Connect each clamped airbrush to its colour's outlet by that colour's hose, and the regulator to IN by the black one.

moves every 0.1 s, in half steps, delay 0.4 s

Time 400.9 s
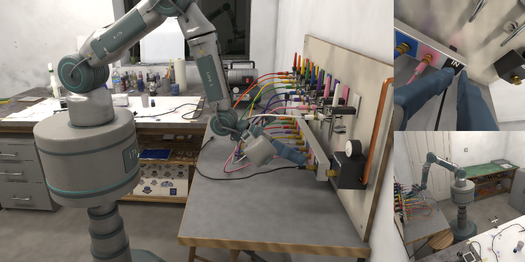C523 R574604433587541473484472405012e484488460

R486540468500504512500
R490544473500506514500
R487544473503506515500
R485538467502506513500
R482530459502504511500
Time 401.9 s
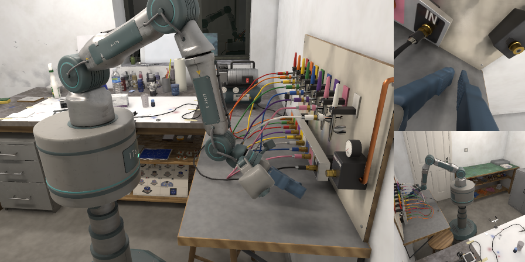C523 R568618411584545470484467407013e484499446

R482504462501502504500
R488498479
hold
hold
hold
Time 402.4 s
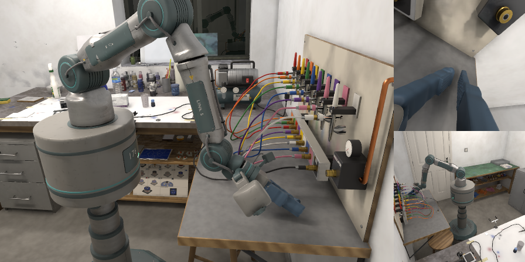C523 R562621397581550468483468407013e479500438

R498498501
R493494497500500500506
R472480490498500501500
R446460480495500503500
R419440472493500504500
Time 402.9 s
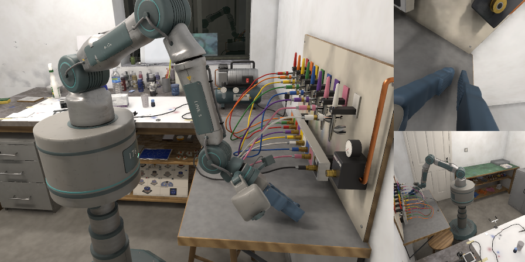C523 R561621394580551467483468407013e478500436

R407426475493500507500
R407412497492496510500
R416402524491492511500
R424398548491488511500
R434400563492486510500
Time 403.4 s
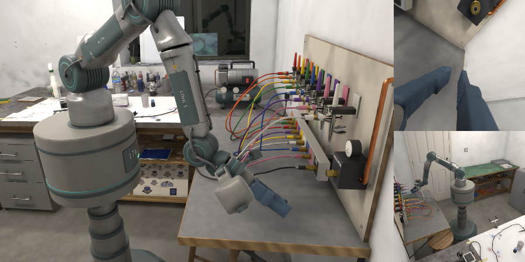C523 R548612389578552466483464408019e472492434

R442408579493480512500
R451420597493474512500
R467442617496468508500
R484464632497462507500
R497484641499458506500
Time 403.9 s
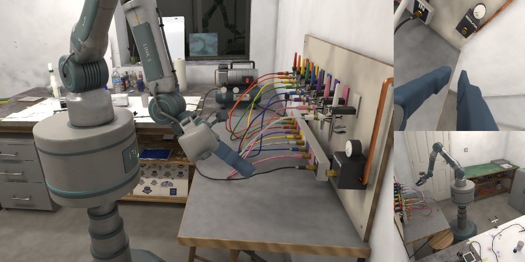C523 R528588398576556468495456410019e452467443

R504494644501456504500
R505500645501456504500
R505500645501454504500
R500506646502454503500
R497512645505456504500
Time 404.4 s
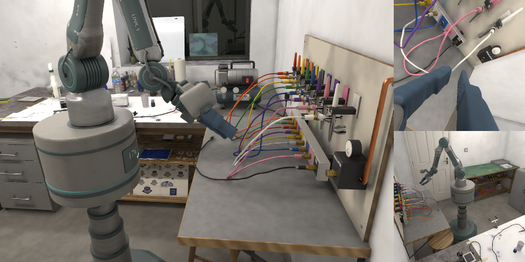C523 R523577429579561490525453415019e439452459

R494520643507458503500
R491528643508460502500
R486540639513462501500
R481548635517464503500
R477552632517466503500
